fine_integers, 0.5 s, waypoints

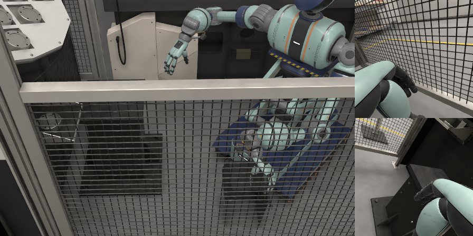R 409 -443 591, 0 -1 -100, 100 0 0, 96, tips 15 -12 123, 21 106 124, 4 106 125, -13 107 122. L 604 213 407, 38 14 -91, 13 -99 -10, 44, tips 15 -17 124, 21 -76 125, 4 -76 125, -12 -77 122. Camera 1556 682 1793, -51 -51 -70, -70 72 -1
40949,-44320,59076,22247,22158,-97,9600,1493,-1202,12307,2112,10564,12425,394,10632,12533,-1255,10667,12163,60400,21305,40724,-29520,-1550,-6015,4411,1505,-1718,12423,2096,-7624,12542,412,-7633,12510,-1240,-7716,12163

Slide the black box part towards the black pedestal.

40953,-44322,59055,22238,22167,-74,9600,1492,-1200,12307,2113,10562,12425,393,10631,12533,-1256,10666,12164,55457,23431,35243,-27026,-10450,-7220,4436,1543,-1675,12423,2093,-7665,12558,409,-7706,12536,-1243,-7749,12159
